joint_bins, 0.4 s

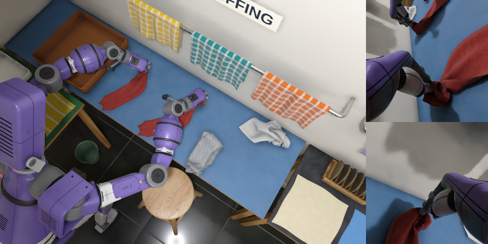R joints 91 33 -52 68 11 -54 56, 769 -284 837, 38 -12 -91, 87 -28 40, 0, tips 10 53 121, 20 40 121, 4 56 128, -13 47 122. L joints 117 12 -98 36 123 -42 -81, 753 46 823, 44 6 -89, -15 99 -1, 0, tips 17 -45 124, 21 -57 127, 3 -49 125, -12 -46 122. Torso joints 325. Base. Camera 209 -551 2126, 30 19 -93, 57 -82 1

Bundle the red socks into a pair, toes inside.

128 128 128 128 128 128 128 0 128 128 128 128 128 128 128 128 128 128 128 128 126 123 128 121 126 131 128 0 128 128 128 128 128 128 128 128 128 128 128 128 128 128 128 128
